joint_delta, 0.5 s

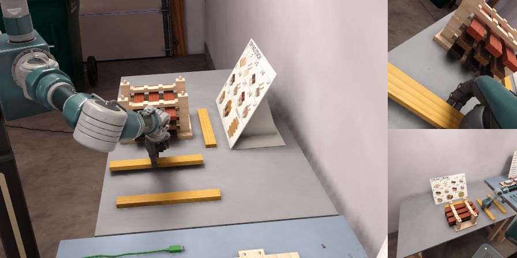R joints 88 83 -118 128 91 -33 -32, 351 -190 30, -1 1 -100, 38 93 0, 32, tips 15 24 124, 23 70 125, 6 70 125, -10 40 61, -21 39 55. Torso joints 666. Base. Camera -91 -1406 796, 39 80 -46, 89 -46 -5

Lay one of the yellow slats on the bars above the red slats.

R590520620585425371835485t502525493i499485497m500486496r500500497l500501496 B500500500
